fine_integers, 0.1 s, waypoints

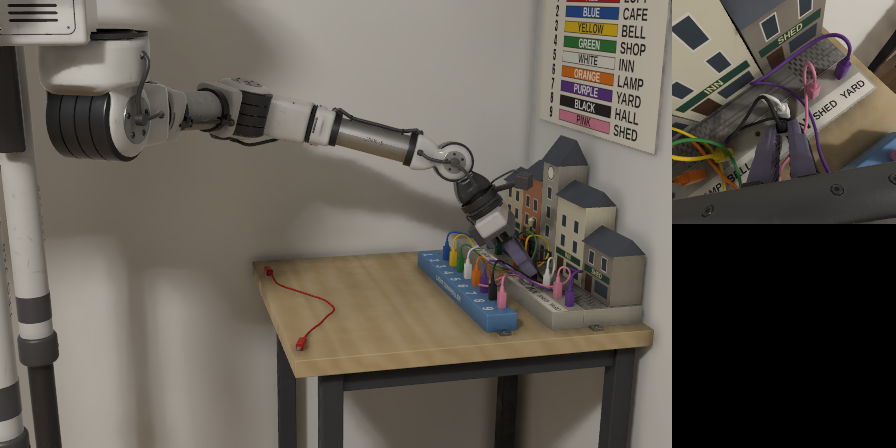R 915 189 65, 56 -24 -80, -40 -92 0, 11. Base. Camera 318 -1146 517, 19 95 -25, 98 -19 0
91502,18865,6538,28030,-5830,9437,1072,0,0,0

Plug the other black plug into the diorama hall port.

92968,21123,6538,28047,-5694,9471,0,19,-31,-3
